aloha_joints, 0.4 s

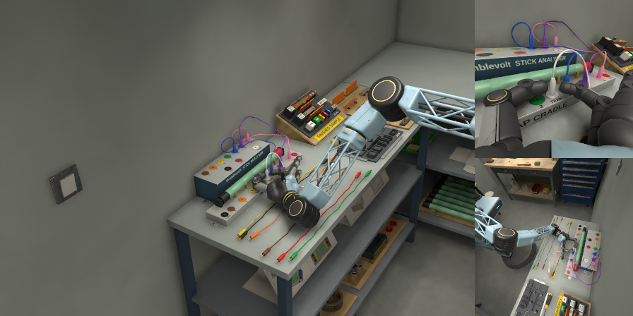R joints 26 91 49 93 8 -101 42, 912 -49 52, 80 -60 -2, -60 -80 0, 19, tips 0 -22 158, 30 125 157, 0 20 160, -30 124 157. Torso joints 605. Base. Camera 141 1331 1099, 46 -71 -52, -86 -51 -7
[0.450, 1.582, 0.853, 1.619, 0.137, -1.763, 0.736, 0.13, 0.000, -0.022, 0.158, 0.030, 0.125, 0.157, 0.000, 0.020, 0.160, -0.030, 0.124, 0.157, 0.605, 0.000, 0.000, 0.000]

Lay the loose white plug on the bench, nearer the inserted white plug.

[0.447, 1.582, 0.854, 1.634, 0.139, -1.780, 0.737, 0.13, 0.000, -0.022, 0.158, 0.030, 0.125, 0.157, 0.000, 0.020, 0.161, -0.030, 0.124, 0.158, 0.605, 0.000, 0.000, 0.000]
